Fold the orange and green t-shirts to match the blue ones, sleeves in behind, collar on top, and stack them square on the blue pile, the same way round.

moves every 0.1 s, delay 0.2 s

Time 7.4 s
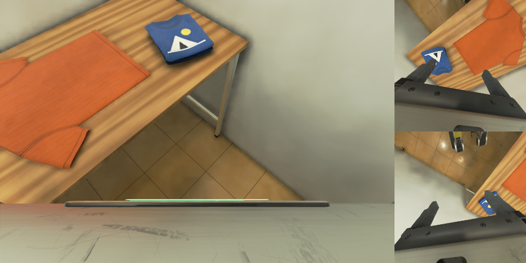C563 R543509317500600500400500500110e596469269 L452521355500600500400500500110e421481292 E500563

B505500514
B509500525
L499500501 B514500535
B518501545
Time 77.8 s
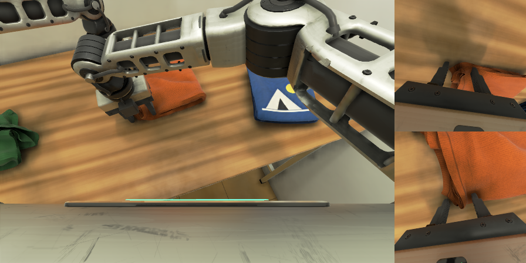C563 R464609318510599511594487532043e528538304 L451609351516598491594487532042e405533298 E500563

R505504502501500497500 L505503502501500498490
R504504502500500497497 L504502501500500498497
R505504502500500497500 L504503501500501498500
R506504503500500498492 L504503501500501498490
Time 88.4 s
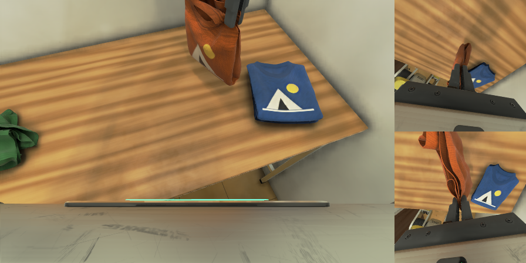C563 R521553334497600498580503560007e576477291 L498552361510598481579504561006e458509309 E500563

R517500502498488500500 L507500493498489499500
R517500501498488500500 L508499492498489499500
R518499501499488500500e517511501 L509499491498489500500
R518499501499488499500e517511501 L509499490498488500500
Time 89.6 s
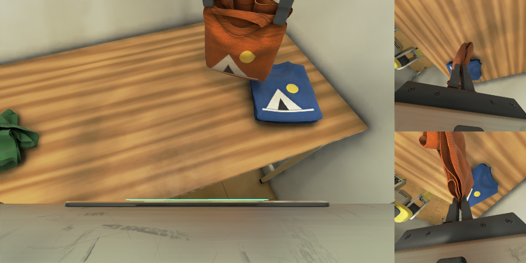C563 R543552334502600490539508592007e593486290 L510552347521596483539508592006e445506309 E500563

R515499499498488499500 L510499485498488499500
R514500498499488499500 L510500485498488499500
R513500497499488499500 L511500485499489499500
R512500497499489499500 L511499485499489499500
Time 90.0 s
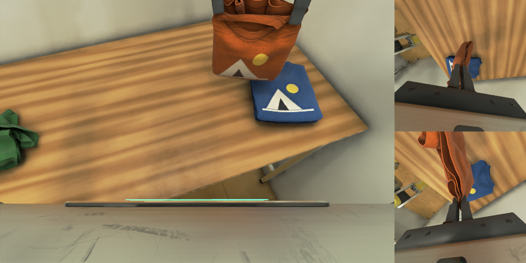C563 R549552334505599489522510597007e596487289 L515552341525595484522510597006e441505309 E500563

R512500497499489499500 L510499485499489499500
R512500497499490499500e504499496 L510500486499490499500
R511499497499490498500 L510500486499490499500
R510499497499490499500 L510499486498490499500
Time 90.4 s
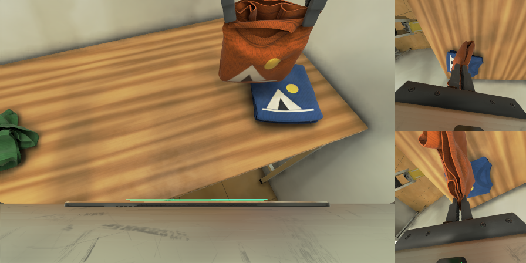C563 R555552333508599488506511599007e599488287 L519552334529595488506511599005e439503308 E500563

R509500497499491499500 L510499486499491499500
R509500497499491499500 L510500487499492499500
R508499497499491499500 L509499488499492499500e501491497
R507499498499492499500 L508499489499492499500e503485495
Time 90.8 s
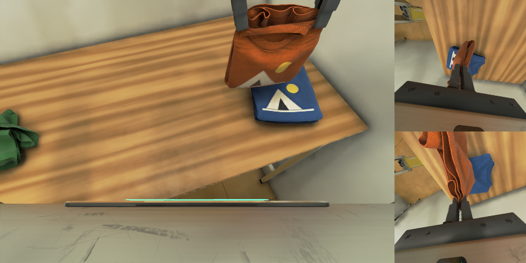C563 R559552331512599488493513599007e601488285 L524552329532594490493512599005e439500307 E500563

R506500498499493499500 L508500489499493499500e504480492
R506500498500494499500 L507500489499494499500e507474489
R505500498500495499500 L506500492500495500500e509471486
R503500498500496499500 L503499496500496500500e506481490
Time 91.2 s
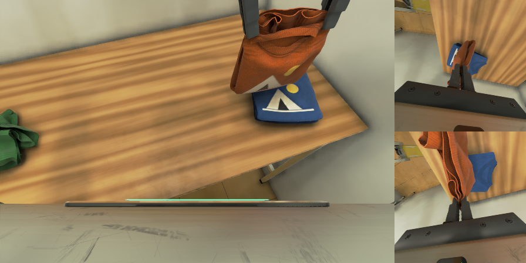C563 R561552330514598489483514598007e603489284 L527552324534594493483514597005e441492304 E500563

Le502493496
hold
hold
hold
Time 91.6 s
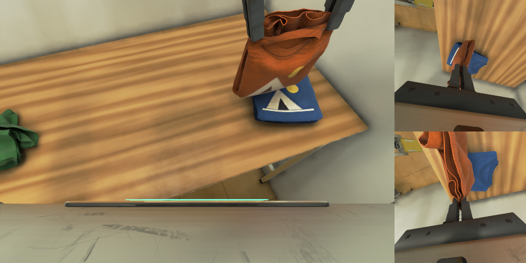C563 R562552330515598489479514597007e603489284 L528552323534594494479514597005e443487301 E500563

hold
hold
hold
hold
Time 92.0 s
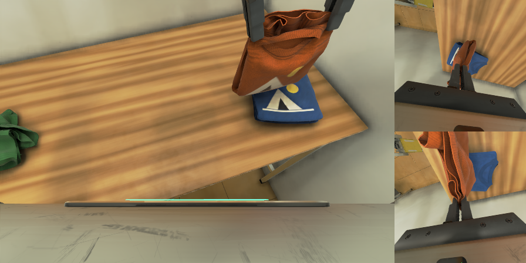C563 R562552330515598489480514597007e603489284 L528552323534594494479514597005e443487301 E500563

hold
Re497494498
Re493486496
Re490482494
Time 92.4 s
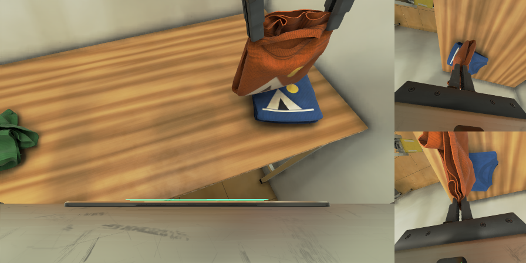C563 R562552330515598489480514597007e603488284 L528552323534594494479514597005e442487301 E500563

Re488482494
Re489484495
hold
hold
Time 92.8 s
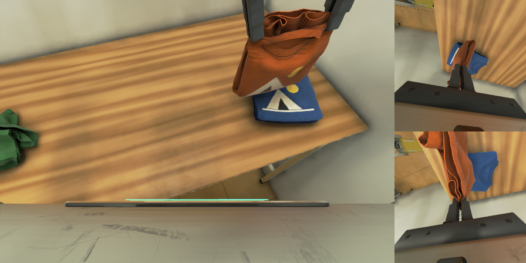C563 R562552330515598489480514597007e598480281 L528551323534594494479514597005e443487301 E500563

R501500500
hold
hold
hold
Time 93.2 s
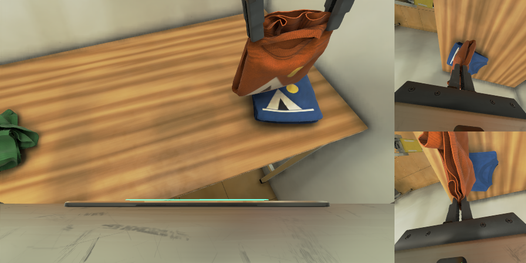C563 R562552330515598489480514597007e598480281 L528552323534594494479514597005e443487301 E500563

B500500494
B500500479
R501500500500500501500 L501500500 B500500461
B500500449
B500500447
